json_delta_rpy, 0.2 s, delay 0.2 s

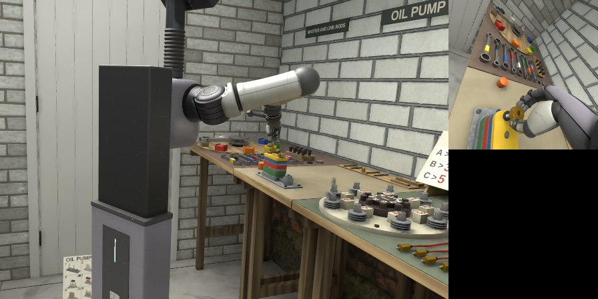R 511 -106 987, 0 0 -100, 95 30 0, 21, tips 12 23 104, 20 56 105, 5 56 105, -9 36 46. Base. Camera -834 -907 1203, 78 60 -16, 62 -78 6

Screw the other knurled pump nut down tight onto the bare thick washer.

{"arm": {"position": {"x": 0.0, "y": 0.0, "z": -6.1}, "grip": 0.08}}
